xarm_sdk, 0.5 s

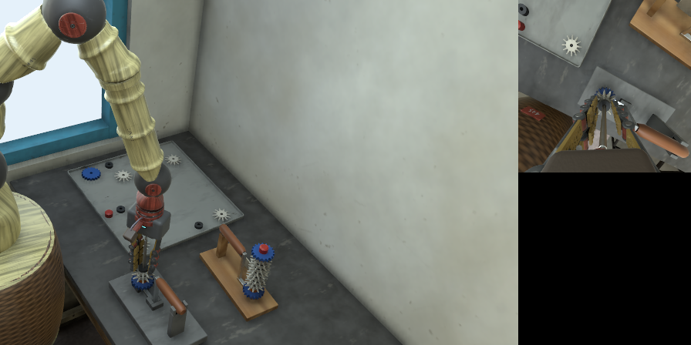R 361 -155 116, -1 1 -100, 56 -83 -1, 29. Base. Camera -174 -1085 1295, 53 58 -62, 81 -56 17
arm.set_servo_cartesian([361.3, -155.5, 115.8, -179.4, 0.4, 33.9])
arm.set_gripper_position(186)
base.move(0.0, 0.0, 0.0)

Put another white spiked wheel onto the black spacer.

arm.set_servo_cartesian([366.5, -152.8, 132.1, -179.3, 0.4, 33.9])
arm.set_gripper_position(214)
